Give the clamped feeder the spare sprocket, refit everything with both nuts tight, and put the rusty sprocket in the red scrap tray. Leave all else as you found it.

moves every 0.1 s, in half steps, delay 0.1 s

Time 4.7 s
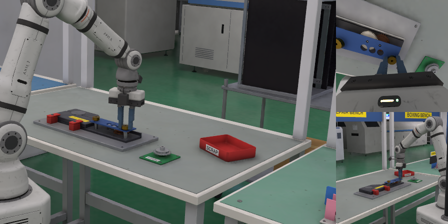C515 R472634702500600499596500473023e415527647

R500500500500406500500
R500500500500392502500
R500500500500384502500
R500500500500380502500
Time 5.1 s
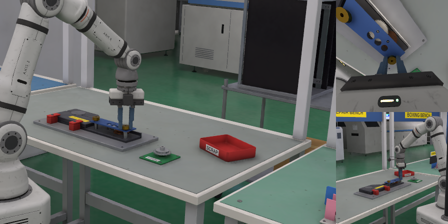C515 R472634702500600499595500530023e415526647

R502500500500380502500
R502500500500380502500
R502500500500380502500
R502500501500380502500
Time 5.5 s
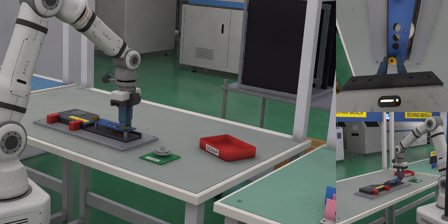C515 R472634702501600499542500591023e415526647

R502500501500382502500
R502500501500382502500
R502500501500380502500
R502500501500380502500
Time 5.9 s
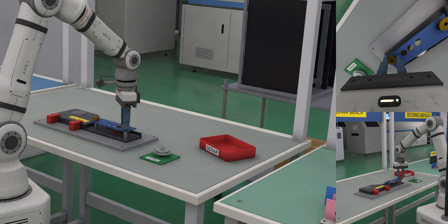C515 R472634702501600500452501588023e415526647

R503500503500382502500
R501500504502382501500
R501500504502380501500
R501500504502380501500
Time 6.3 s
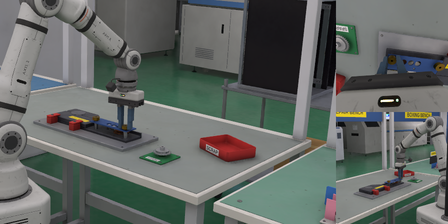C515 R472634702501600500403501524023e415526647

R501500504502380501500
R501500504502382501500
R499500504502382501500
R499500504500380502500
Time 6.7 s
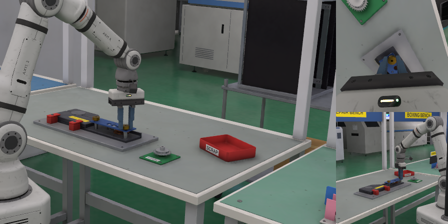C515 R472634702501600500412501453023e415526647

R499500502501380504500
R499500502501380504500
R499500502500382502500
R499500502500384502500
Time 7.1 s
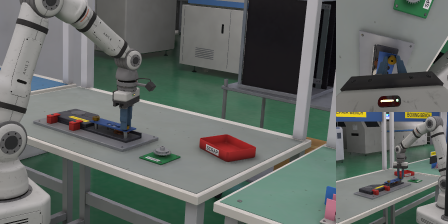C515 R472634702500600500475500403023e415526647

R499500502500396502500
R498500500500414502510
R498500500500448502508
hold
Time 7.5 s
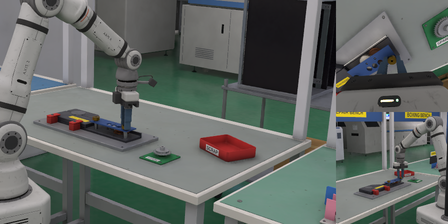C515 R472634702500600500546500411023e415526647

hold
R498500500500500502500
hold
hold
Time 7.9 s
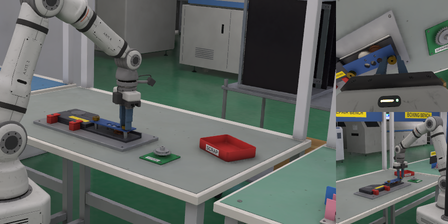C515 R472634702500600500554500416031e415526647

hold
R500500500500506500500
R500500500500528500500
R500500500500558500500
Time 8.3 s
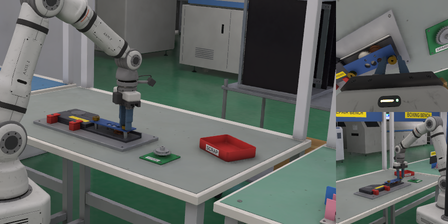C515 R472634702499600500548500412031e415526647

R500500500500588500500
R500498500500608500500
R500498500500616500500
R500500500498618499500
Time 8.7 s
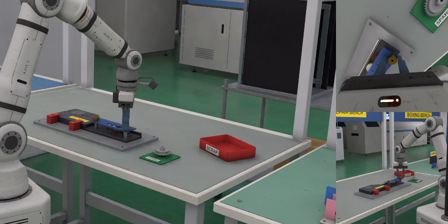C515 R472634702499600501491501400031e415526647

R500500500498620499500
R500500500498620500500
R500500500500620500500
R500500500500618500500
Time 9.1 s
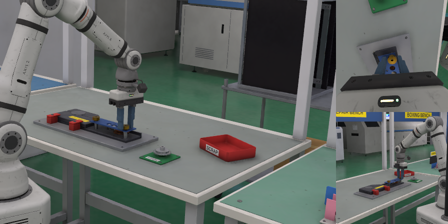C515 R472634702500600501420500440031e415526647

R500500500500618498500
R500500498500620498500
R500500500500620500500
R500500500500618500500
